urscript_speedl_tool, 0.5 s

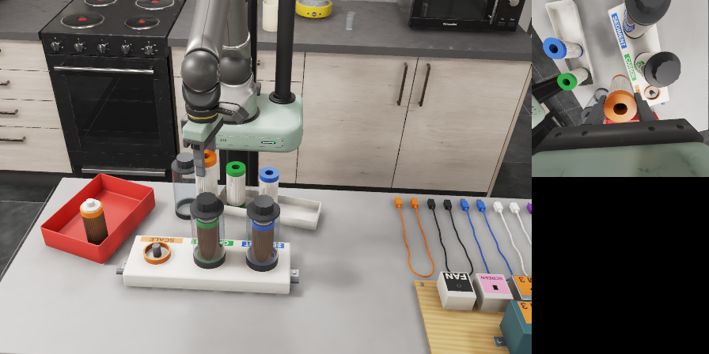R -116 675 965, 0 100 0, -30 1 -95, 48. Base. Camera 911, 1 59 81, 100 -2 0

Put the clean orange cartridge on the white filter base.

speedl(in_tool([-0.124, 0.183, 0.043, 0.00, -0.01, 0.33]), a=5)
rq_move(158)
set_base([0.000, 0.000, 0.000])
